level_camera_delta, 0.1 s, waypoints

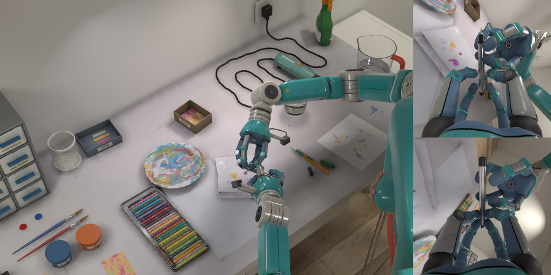R 38 1269 1095, -28 36 -89, -42 -88 -23, 10, tips 0 -11 123, 13 0 122, 0 13 122, -11 0 122. L 81 1286 1072, -3 38 92, -34 -87 35, 26, tips 0 20 123, 19 0 123, 0 -19 123, -19 0 123. Camera 1403, -4 72 69, 100 6 0

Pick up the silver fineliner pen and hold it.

R500499501500500500490t501514492i480500488m502480488r518500489 L500501505500500500499t500498500i498500500m500502500r502500500
